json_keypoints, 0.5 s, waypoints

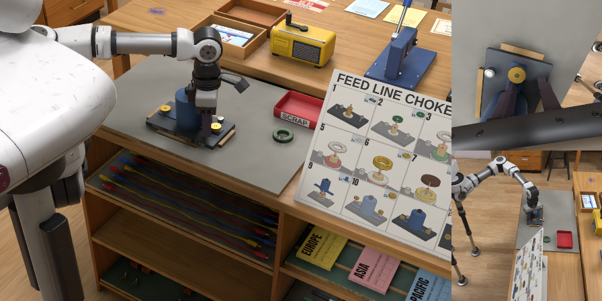R 727 35 50, 0 0 -100, -83 -56 0, 36. Base. Camera -224 -704 929, 64 46 -62, 59 -80 2
{"arm": {"points": [726.5, 35.0, 170.5, 749.9, 50.6, 50.5, 703.8, 19.3, 50.4]}, "base": [0.0, 0.0, 0.000]}

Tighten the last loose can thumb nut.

{"arm": {"points": [746.8, 25.1, 170.2, 768.3, 42.5, 50.1, 726.1, 6.3, 50.2]}, "base": [0.1, -0.2, -0.001]}
